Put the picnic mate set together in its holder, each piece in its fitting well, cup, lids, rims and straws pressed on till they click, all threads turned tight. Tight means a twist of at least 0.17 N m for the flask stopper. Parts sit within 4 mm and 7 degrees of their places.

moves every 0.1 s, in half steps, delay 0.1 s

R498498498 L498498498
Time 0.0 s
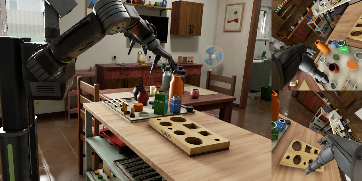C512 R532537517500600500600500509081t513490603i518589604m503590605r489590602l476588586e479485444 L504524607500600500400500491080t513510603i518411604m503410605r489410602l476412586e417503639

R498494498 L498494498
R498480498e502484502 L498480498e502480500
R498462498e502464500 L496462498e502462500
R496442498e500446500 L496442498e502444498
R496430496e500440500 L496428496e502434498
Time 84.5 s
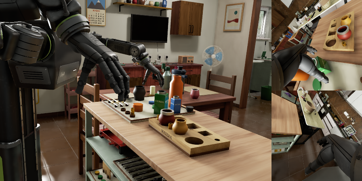C512 R483528366500600500595500470081t513490603i518589604m503590605r489590602l476588586e387496358 L525562572500600499405500531080t513510603i520412605m505411605r492466556l482467550e433508609

L469498656502486500500
L469500656502486500500
L469500656500486500500
L468502654500486500500
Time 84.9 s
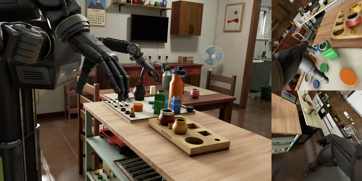C512 R483528366500600500595500470081t513490603i518589604m503590605r489590602l476588586e387496358 L521561593500600500403500525080t513510603i520412605m505411605r492466556l482467550e426507608

L468502654500486500500e482510501
L470504654502486498500
L470506654502486498500
L470510654502486500500
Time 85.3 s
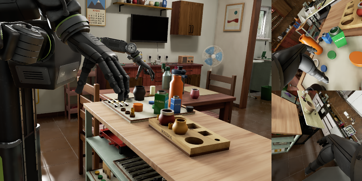C512 R482528366500600500595500470081t513490603i518589604m503590605r489590602l476588586e387495358 L516562619500600499401500517080t513510603i520412605m505411605r492466556l482467550e423508608

L470516648502488500500
L473524636502488500500
L480538605
L486548571502494500500
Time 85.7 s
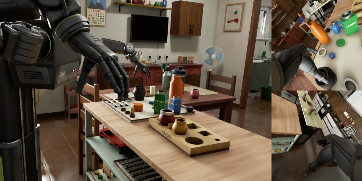C512 R482528366500600500595500470081t513490603i518589604m503590605r489590602l476588586e387495358 L512564639500600499401500511080t513510603i520412605m505411605r492466556l482467550e426509609

L493544538
L497530518
hold
L498506502
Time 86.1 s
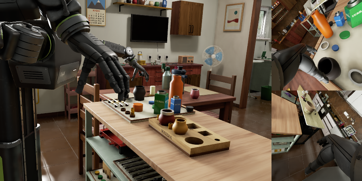C512 R483528366500600500595500470081t513490603i518589604m503590605r489590602l476588586e387495358 L511571648500600499400500509080t513510603i520412605m505411605r492466556l482467550e432511609

hold
hold
hold
hold
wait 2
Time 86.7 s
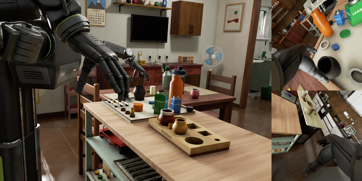C512 R483528366500600500595500470081t513490603i518589604m503590605r489590602l476588586e387495358 L511572649500600500400500509080t513510603i520412605m505411605r492466556l482467550e432511609

L498498496
hold
L498498496
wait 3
L500518500t500497501i500506501m500504500
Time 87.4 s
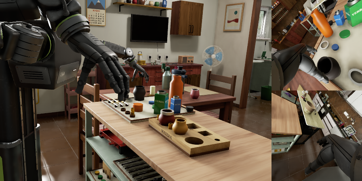C512 R483528366500600500595500470081t513490603i518589604m503590605r489590602l476588586e387495358 L511572648500600500400500509080t513510603i520412605m505411605r492466556l482467550e431511609

L500536500502498500500t500496501i500507501m500505500
L500550500
L500552500t500494500i500504500m500505500
L500542500t500495500i500504500m500505500
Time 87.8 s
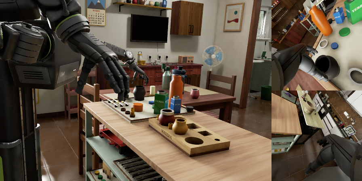C512 R483528366500600500595500470081t513490603i518589604m503590605r489590602l476588586e387495358 L511578648500600500400500508075t513505605i520419606m505417605r492466556l482467550e433511609

L498530500t500495500i500504500m500505500
L498518500t500495500i500504500m500505500
L498508500500502500500t500495500i500504500m500505500
Lt500495500i500504500m500505500
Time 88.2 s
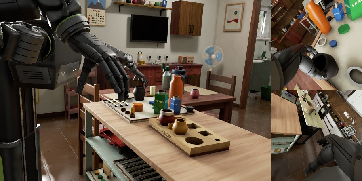C512 R483528366500600500595500470081t513490603i518589604m503590605r489590602l476588586e387495358 L511582648500600500400500508064t513500605i520424606m505422605r492466556l482467550e435512608

Lt500495500i500504500m500505500
L498498498500502500500i500501500m500502500
Lt500488500i499504500m500505499r500500498l500500498
Lt500480499i499508500m500508499
L500498500500502500500t501479499i499509500m500509499r500500497l501500498
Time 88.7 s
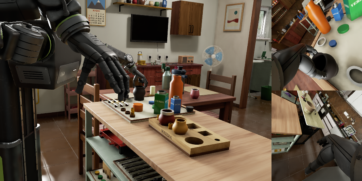C512 R483528366500600500595500470081t513490603i518589604m503590605r489590602l476588586e387495358 L511582648500600500400500509059t513497604i520425605m505425605r492466555l482467549e436512608

Lt501478499i499511500m500511499l501500498
L500496500500502500500r500500498
L498478498t501479498r500500498l500500498
L498454498r500500498l500500498
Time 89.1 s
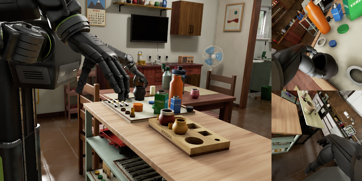C512 R483528366500600500595500470081t513490603i518589604m503590605r489590602l476588586e387495358 L511582649500600500401500510058t513496605i520426605m505425605r492467552l483467547e436512608

L498418494
L501390488r500500498l500500498
L507372466
L513370443
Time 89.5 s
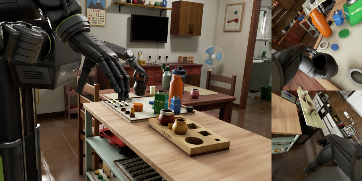C512 R483528366500600500595500470081t513490603i518589604m503590605r489590602l476588586e387495358 L512571648500600500401500510058t513496605i520426605m505425605r492467550l482467545e432511609

L521384413i500511500r500499498l500499499e458488501
L529404388500502500500e464492497
L535426370
L537444359
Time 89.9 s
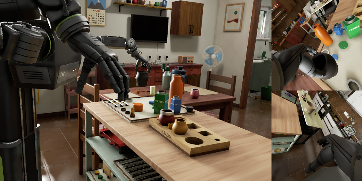C512 R482528366500600500595500470081t513490603i518589604m503590605r489590602l476588586e387495358 L516552632500600501401499511058t513496604i520426605m505425605r492466548l482466544e425508608

L540460353
L540468349498502498500r499499499l500499499
L540476347
L540480347
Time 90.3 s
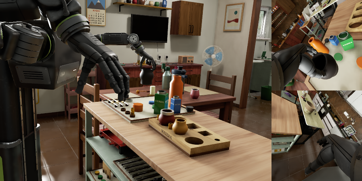C512 R483528366500600500595500470081t513490603i518589604m503590605r489590602l476588586e387495358 L521547613500600501401500511058t513496604i520426605m505425605r492465548l482465543e425507608

L540484347498504500500
L540486347
L540486347
L540490347
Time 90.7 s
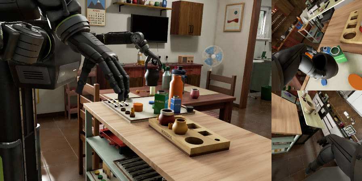C512 R483528366500600500595500470081t513490603i518589604m503590605r489590602l476588586e387495358 L528545590500600501401500513058t513496604i520426605m505425605r491465547l482465543e431506609

L540490347
L540492347
L540494347500502498500
Re502500500 L540496347e617510467
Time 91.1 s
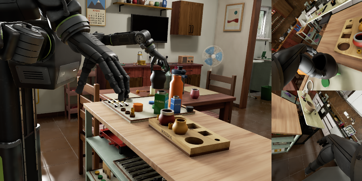C512 R483528366500600500595500470081t513490603i518589604m503590605r489590602l476588586e387495358 L534544567499600500401499513058t513496604i520426605m505425605r491465547l482465543e444508607

L540496347e622508460
L540496349498502500500e625504448
L538498349e626504436
L538500349498502500500e624500426
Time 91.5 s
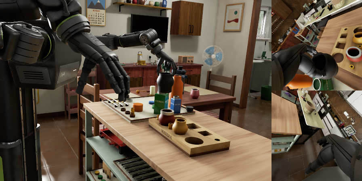C512 R483528366500600500595500470081t513490603i518589604m503590605r489590602l476588586e387495358 L541544544500600500401500514058t513496604i520426605m505425605r491465547l482465543e462509602

Re500498500 L540502347e619488415
L540504347500502498500e614468405
L540506347500502498500e607454396
L538508349e597444387
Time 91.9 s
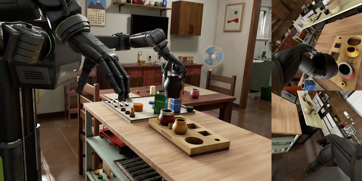C512 R483528366500600500595500470081t513490603i518589604m503590605r489590602l476588586e387495358 L548545517499600500401499515058t513496604i520426605m505425605r491465547l482465543e485506586

L538510351500502498500e588452383
L540514353e580468374
L540520353e573486367
L540530355498502498500
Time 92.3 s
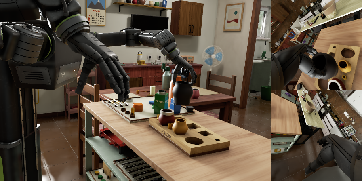C512 R483528366500600500595500470081t513490603i518589604m503590605r489590602l476588586e387495358 L553547497500600501401499516058t513496604i520426605m505425605r491465547l482465543e495501572

L537544359
L535562370498502500500
L526586398
L518604429e521554419
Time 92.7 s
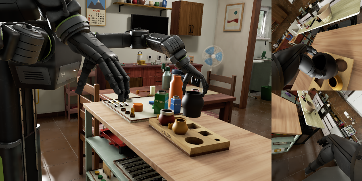C512 R483528366500600500595500470081t513490603i518589604m503590605r489590602l476588586e387495358 L560555474499600500401499516058t513496604i520426605m505425605r491465547l482465543e506504547

L509604461e508556452
L503592484e504556470
L500564498e501548486
L498540502e498534496
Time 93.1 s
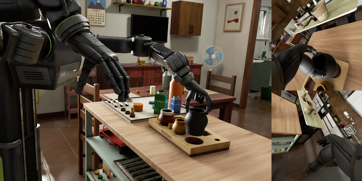C512 R483528366500600500595500470081t513490603i518589604m503590605r489590602l476588586e387495358 L561569468499600500401499516058t513496604i520426605m505425605r491465547l482465543e507510541

Le498516500
L500508504500502498500
hold
hold
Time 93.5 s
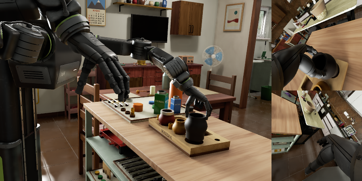C512 R483528366500600500595500470081t513490603i518589604m503590605r489590602l476588586e387495358 L561572468500600500401500517058t513496604i520426605m505425605r491465547l482465543e507514541

hold
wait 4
L496496506
hold
hold
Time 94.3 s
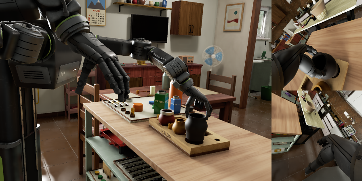C512 R483528366500600500595500470081t513490603i518589604m503590605r489590602l476588586e387495358 L561572469500600500402500517058t513496604i520426605m505425605r491465547l482465543e507515541

L498498504
hold
hold
L498500502
L498504502
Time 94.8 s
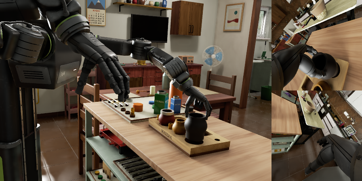C512 R483528366500600500595500470081t513490603i518589604m503590605r489590602l476588586e387495358 L561572469500600500402500517058t513496604i520426605m505425605r491465547l482465543e506514542

L496508502
L496510502
L496510502
L498510502
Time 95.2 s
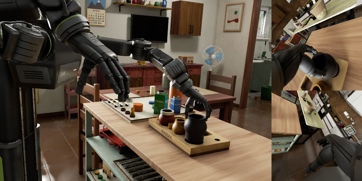C512 R483528366500600500595500470081t513490603i518589604m503590605r489590602l476588586e387495358 L561574469500600500402500517058t513496604i520426605m505425605r491465547l482465543e506515541

L498510502
L498508502
L498508502
L498508502
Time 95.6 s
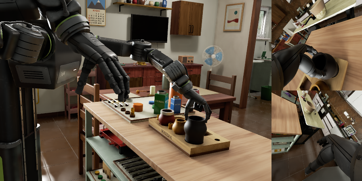C512 R483528366500600500595500470081t513490603i518589604m503590605r489590602l476588586e387495358 L561576469500600500402500517058t513496604i520426605m505425605r491465547l482465543e506516541

L498510502
L498512502
L498512502
L498514502
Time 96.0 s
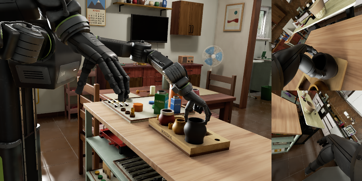C512 R483528366500600500595500470081t513490603i518589604m503590605r489590602l476588586e387495358 L561577469500600500402500517058t513496604i520426605m505425605r491465547l482465543e506517541

L498514504
L498514504
L498512504
L498512502
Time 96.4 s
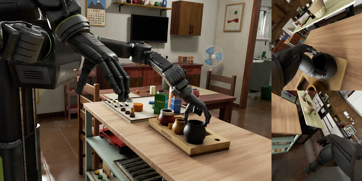C512 R483528366500600500595500470081t513490603i518589604m503590605r489590602l476588586e387495358 L561580469500600500402500517058t513496604i520426605m505425605r491465547l482465543e506519541

L498510502
L498510502
hold
L498504502
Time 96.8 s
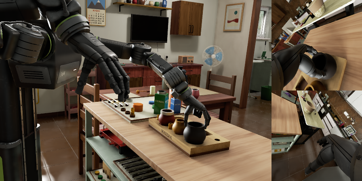C512 R483528366500600500595500470081t513490603i518589604m503590605r489590602l476588586e387495358 L561582469500600500402500517058t513496604i520426605m505425605r491465547l482465543e506520540

hold
L498498502
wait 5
Lt502480499r500499500
Lt501490500i499505500m500505500
L498500504500502500500t499500500i500499500m500500501r500501500
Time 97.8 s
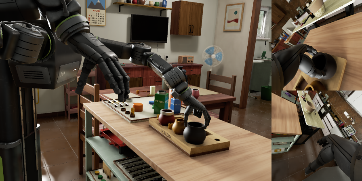C512 R483528366500600500595500470081t513490603i518589604m503590605r489590602l476588586e387495358 L561582469500600500402500517058t513496605i520426605m505425605r491465547l482465543e506520540

Lt500501500m500499500r500501500
Lt500501500i500498500m500498500
L498500502500502500500t500502500i500498500m500498499
L498496502t500503500i500497500m500497500
L498478502t499507500i500494500m500494500r500500503l500501501
